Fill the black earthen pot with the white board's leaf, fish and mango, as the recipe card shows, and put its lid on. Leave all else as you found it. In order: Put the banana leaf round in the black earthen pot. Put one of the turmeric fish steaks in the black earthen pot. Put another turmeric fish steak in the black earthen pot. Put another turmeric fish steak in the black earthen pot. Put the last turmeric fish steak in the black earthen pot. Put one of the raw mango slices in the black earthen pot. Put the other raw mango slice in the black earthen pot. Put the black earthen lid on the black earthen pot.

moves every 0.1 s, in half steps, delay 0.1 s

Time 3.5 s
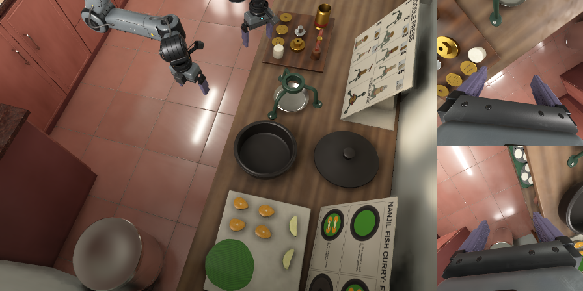C564 R451738423511599503587492451094e376687469 L510745480496599489410492456094e455693552

hold
R500494500e500494500 L500494500
R500480500e500480500 L500480500e500480500
R500466500e500466500 L502464500e500466500
R500460500e500460500 L502458500e500460500
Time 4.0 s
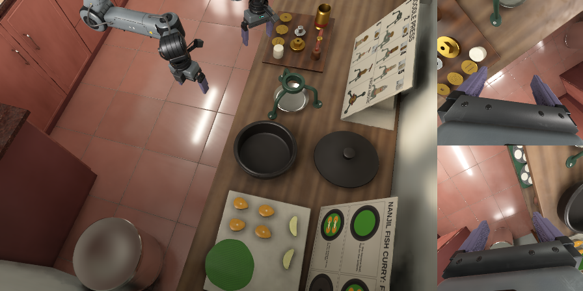C564 R451735423511599503587492451094e376685468 L510742480496599489410492456094e455691552

R500464500e502462504 L500464500e498460498
R500476500e502474504 L498478500e498474498
hold
hold
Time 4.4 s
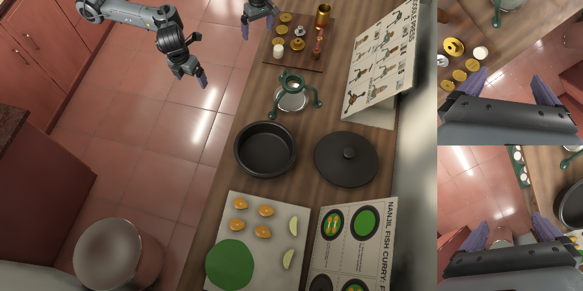C564 R451728423511599503587492451094e376677469 L510736480496599489410492456094e455683552

hold
hold
hold
B500498500
B501492500
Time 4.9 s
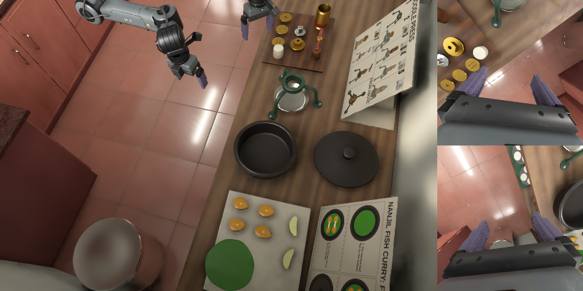C564 R451728423511599503587492451094e376677469 L510736480496599489410492456094e455683552

B501483501
B502472501
B502463501
B503455501
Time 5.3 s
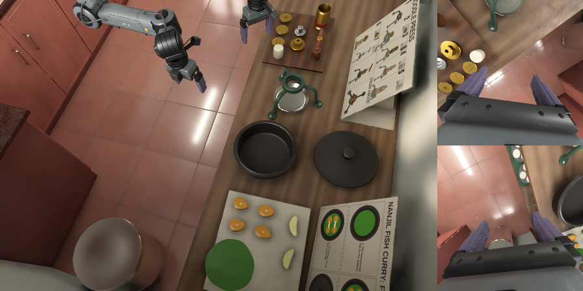C564 R450728417511599503587492451094e374677462 L509736474497599489411492456094e453683545

B503449502
B504443502
L500500498 B504438502
B504435502
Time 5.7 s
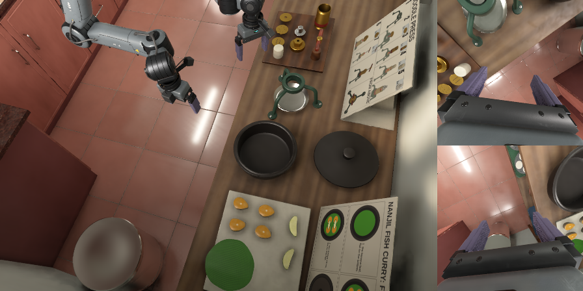C564 R445728395511599503587492451094e369677440 L504736453497599489411492456094e448683524

B504434502
B504434502
B504435503
B505437503
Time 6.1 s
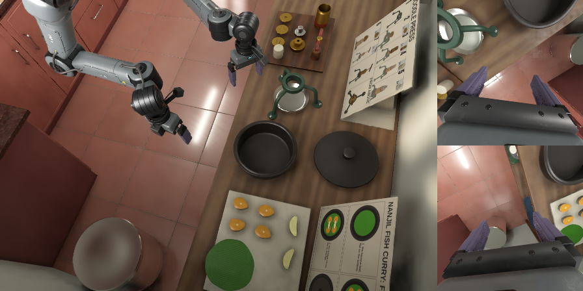C564 R438728367511599503587492452094e363677411 L497736424497599489411492455094e441683495

B504441502
B503447501
B503454501
B503461501
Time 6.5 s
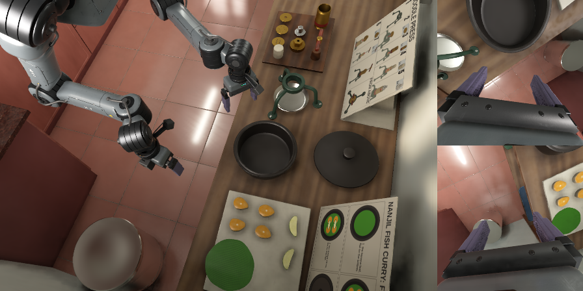C564 R433728341511599503588492452094e357677385 L491736399497599489411492455094e435683470

B502470501
B501479501
B501488501
B503497500
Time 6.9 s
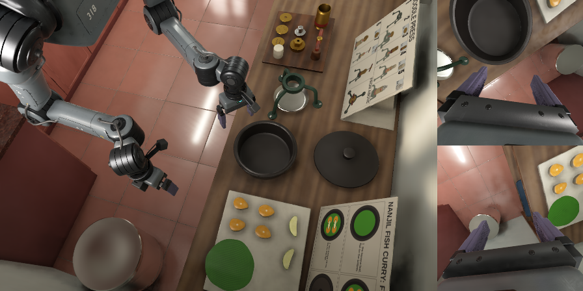C564 R430728327511599503588492453094e354677371 L488736385497599489411492454094e432683456

B511500500
B523500500
B536499500
B547498500
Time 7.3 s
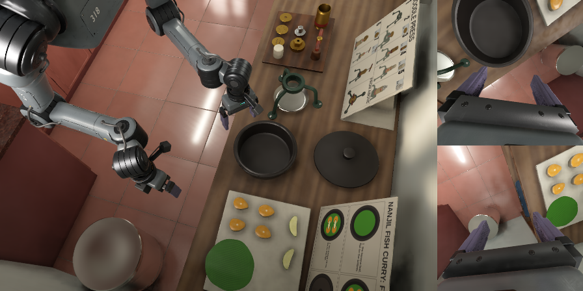C564 R434729325511599504588492453094e359677369 L492736384497599489411492454094e436683454

B555498500
B559498500
B561498500
B560498500
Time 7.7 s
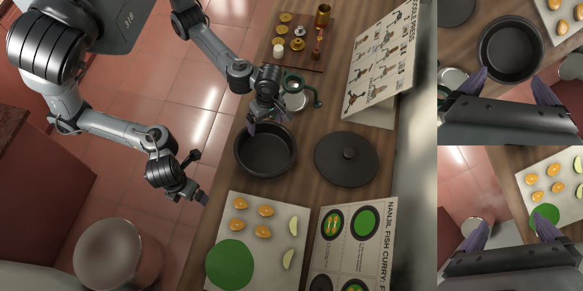C564 R457728318511599503588492453094e381677362 L515736377497599489411492454094e458683447

B557499500
B551499500
B541499500
B530499500
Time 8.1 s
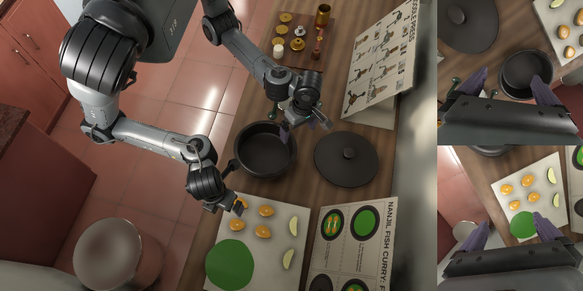C564 R482728310511599503588492453094e405677354 L540735369497599489411492454094e483683439

B518500500
hold
hold
hold
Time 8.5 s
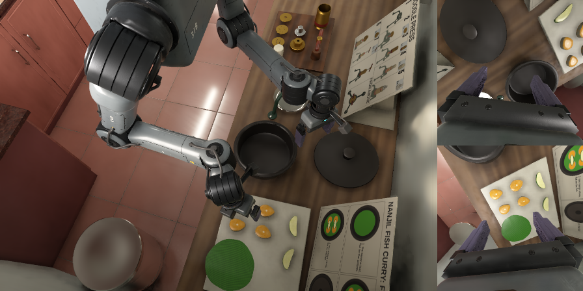C564 R491728308511599503588492453094e414677351 L549735366497599489411492454094e491683436

hold
hold
hold
L506494522
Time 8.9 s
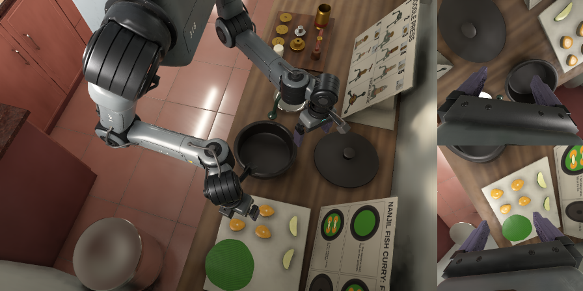C564 R490728308511599503588492453094e413677352 L548736366497599489411492454094e491683437

L515486548
L523478576
L526474590
L528474599
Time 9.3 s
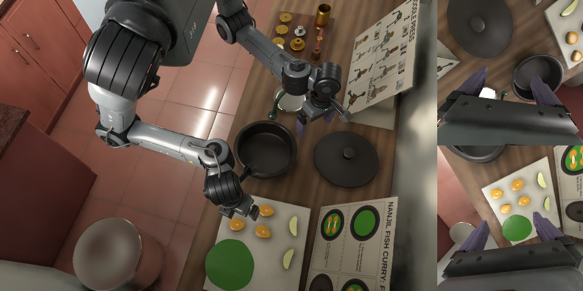C564 R490728308511599504588492453094e414677352 L551733376497599489411492454094e491685443

L528472601
L528472599
L526474590
L521480570
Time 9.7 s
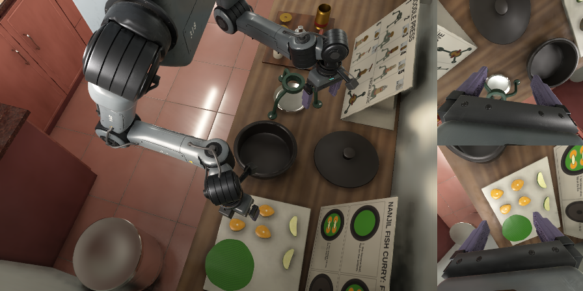C564 R490728308511599504588492453094e414677352 L557726398497599488411492454094e489686455

L515486548
L508494524
hold
hold
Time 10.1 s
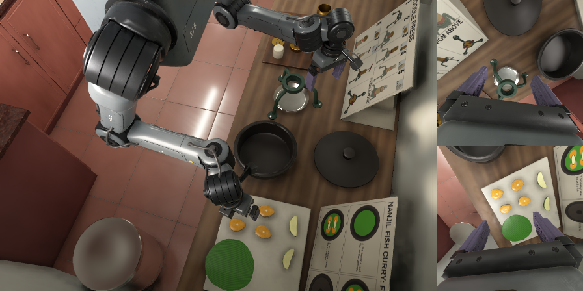C564 R490728308511599504588492453094e414677352 L560723410497599489411492454094e489686459

hold
hold
R502500500498498500500
R506502498496494500500
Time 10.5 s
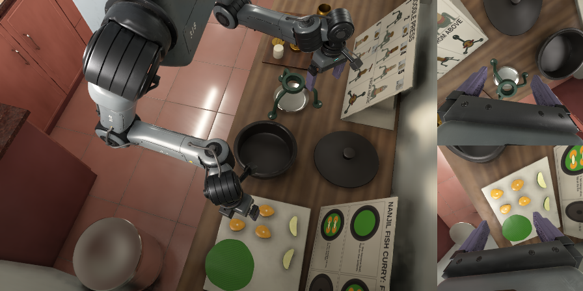C564 R490728308511599503588492453094e414677352 L560723409497599489411492454094e489686460

R514506496492486500500
R522510496488478500500e498504472
R528512496484472500500e497504460
R530514495480464500500e497502456 L500500500
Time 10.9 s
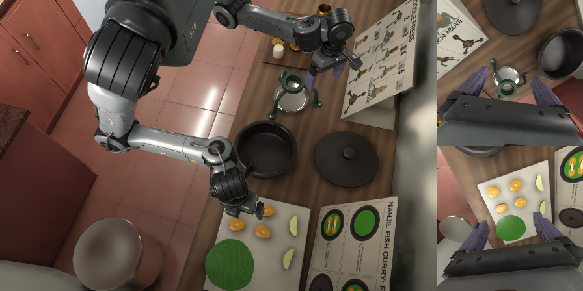C564 R493730307511599497593489465094e413678348 L560723410497599489411492454094e489686460

R532518497476458502500e497502452
R534520499470452501500e497498444
R534522501466446501500e497496438
R530524503464440503500e497494434
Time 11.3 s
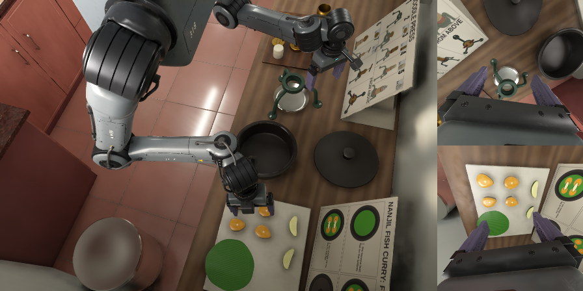C564 R501734307514597481599486502094e413678336 L560723410497599489411492454094e489686460

R524526502462434505500
R514528502460432507500
R504530504456428509500e499480416
R492530500454426511500e500472408
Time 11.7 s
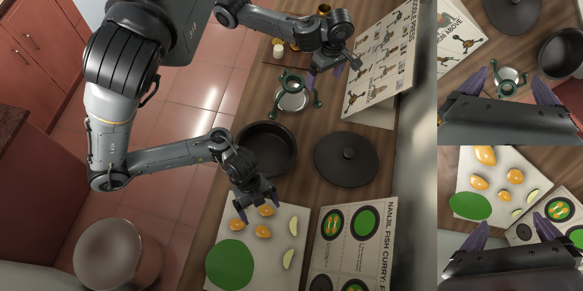C564 R505740307524589462585500552094e412676321 L560723410497599489411492454094e489686460

R478530494454424511500e500466410
R464530489452424513500e499460414
R452528483452424515500e501456416
R442522477454424515500e503450418
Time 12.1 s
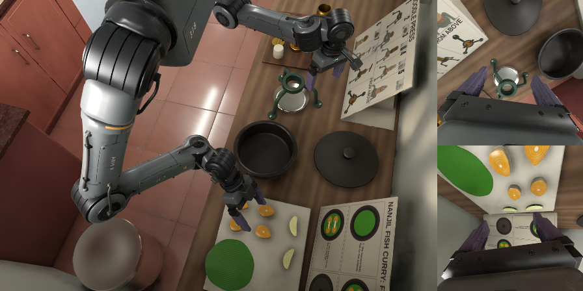C564 R499747305543575450541533585094e413669301 L560723410497599489411492454094e489686460

R430518471456426515500e503446422
R423514467458428515500e505442428
R417508463460432517500e505442436
R413502456462436517500e505442442
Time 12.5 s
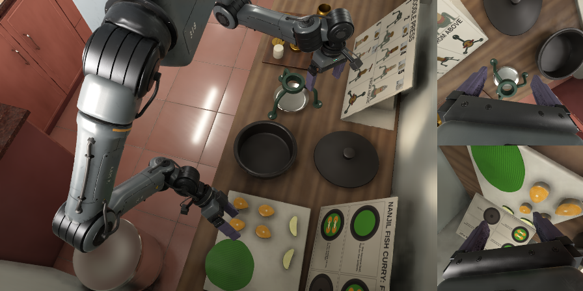C564 R483751299562565456487564576094e413657284 L560723410497599489411492454094e489686460

R415496457466440515500e507442448
R417490457472446516500e507444456
R421486459476452516500e507448462
R429484463480458514500e505456470
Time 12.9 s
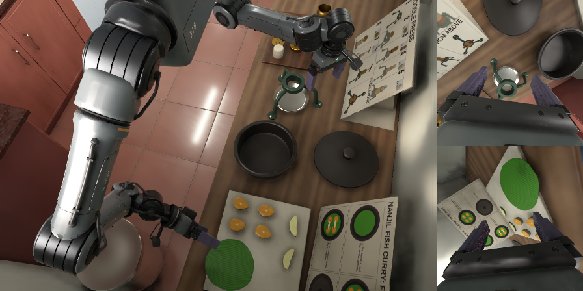C564 R464749289571564470451575544094e415644273 L560723409497599489411492454094e489686460

R441484467484466510500e504462476
R450486473486474508500e504470482
R464488481490480506500
R476492488494488504500
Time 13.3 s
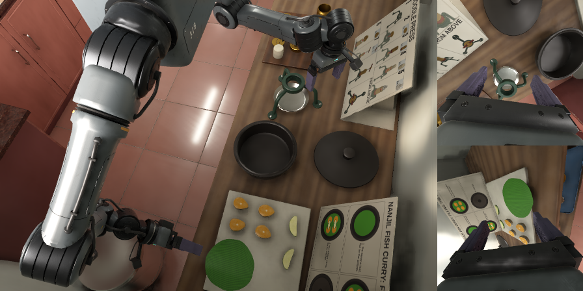C564 R452746282572566479437575521094e416636267 L560723409497599489411492454094e489686460

hold
R498500500
R500500502500500500500
R500500500
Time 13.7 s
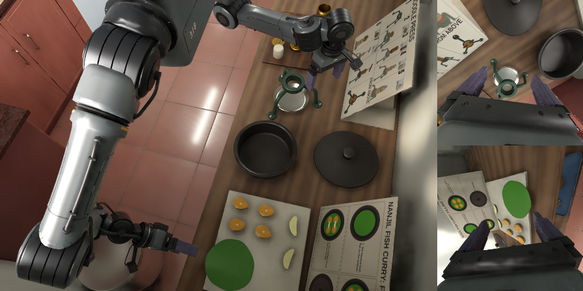C564 R450745281572567481436575517094e416634266 L560723410497599489411492454094e489686460

R500500500500500500460
R500516500500500500460
R500540500500500502460
R500566502
R500586500
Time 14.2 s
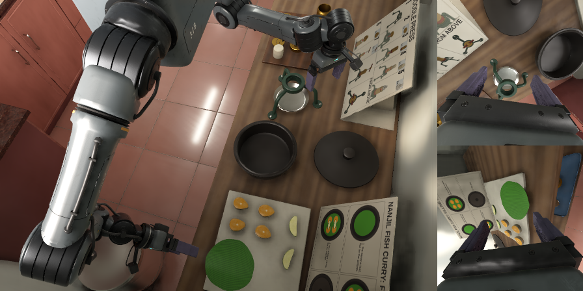C564 R450749281572567481435574517094e415637268 L560723409497599489411492454094e489686460

R500582502
R498562502
R498536498500500502460
R498514498502500502460
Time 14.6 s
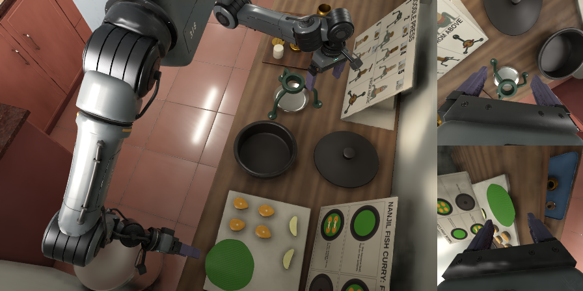C564 R450766281572567481435574517065e415650277 L560723410497599489411492454094e489686460

hold
R500500500500500500500
hold
hold
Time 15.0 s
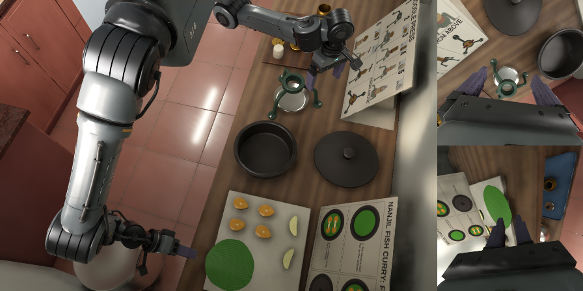C564 R450768281572567481435574517025e415651278 L560723409497599489411492454094e489686460

R502500498
R514506498498500498500
R528512496498500494500
R534522497498500494500
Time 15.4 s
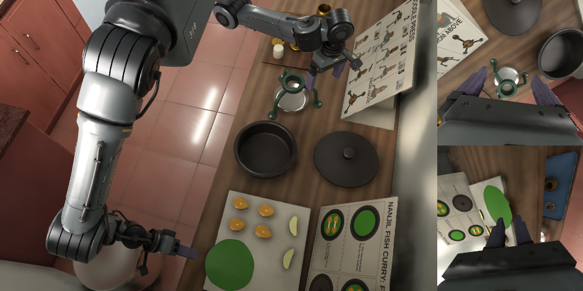C564 R451768281572567481435574517025e415652278 L560723409497599489411492454094e489686460

R532526495
R524524494
R516520496500502500500e514518512
R508510498e510512508
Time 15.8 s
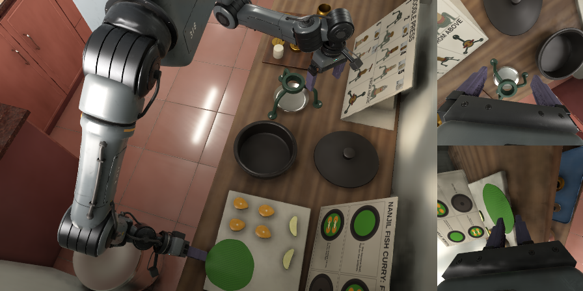C564 R457773280574565480438576516025e417657281 L560723410497599489411492454094e489686460

R502504500500500500500e504504502
hold
hold
hold
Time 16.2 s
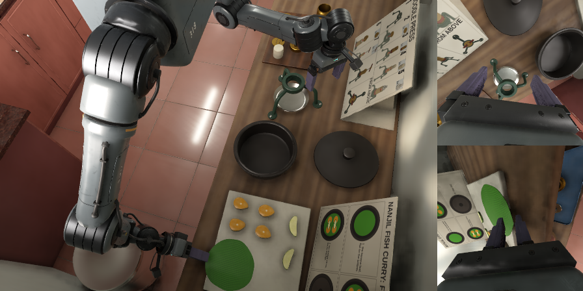C564 R458775280574564480438577517025e418658283 L560723409497599489411492454094e489686460

R500502500
R500506500
R500508502
R500508502
R500508500
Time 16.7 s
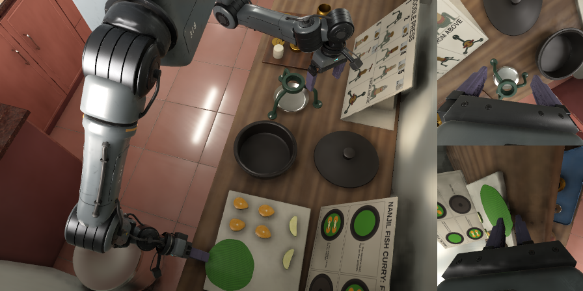C564 R458776280574564480438577517025e418659283 L560723410497599489411492454094e489686460

R500508500
R500500500
hold
hold
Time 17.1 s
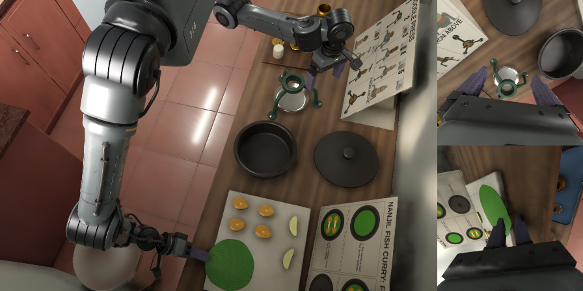C564 R458776280574564480438577517023e418660284 L560723409497599489411492454094e489686460

hold
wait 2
R504498498
R510498498
R516498496
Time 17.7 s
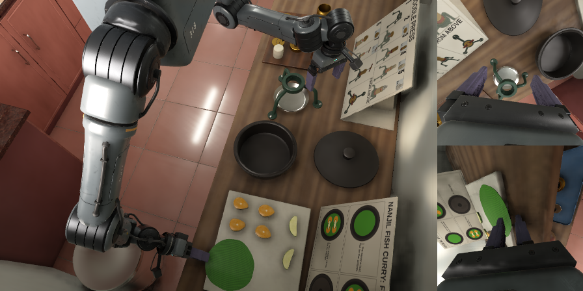C564 R459776280574564480438576517025e418660284 L560723410497599489411492454094e489686460

R516500496
R508500498
hold
hold
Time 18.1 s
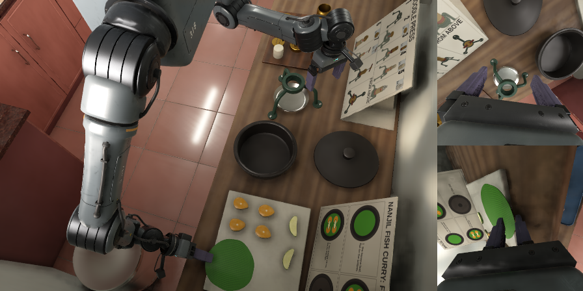C564 R461776279574564480438576517025e419659283 L560723410497599489411492454094e489686460

hold
R500500500500500498476
hold
R500500500500500500500
hold
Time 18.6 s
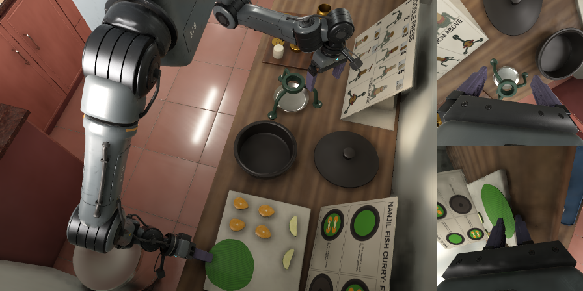C564 R461776279574564480438577517023e419659283 L560723410497599489411492454094e489686460

hold
hold
R500498500
R504480500
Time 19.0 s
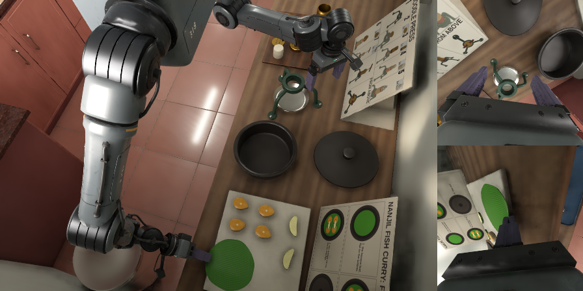C564 R461776279574564480438577517002e419659283 L560723410497599489411492454094e489686460

R508460498
R512438494
R518420494500498502500
R522408492502498504500
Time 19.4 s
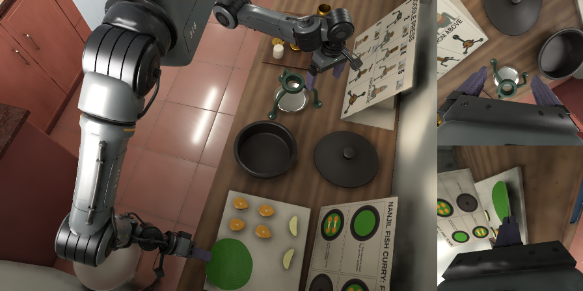C564 R463765279574565480438576517002e419652276 L560723410497599489411492454094e489686460

R524400492502500504500
R524398494502500504500
R526400496502498504500
R532402501502498504500
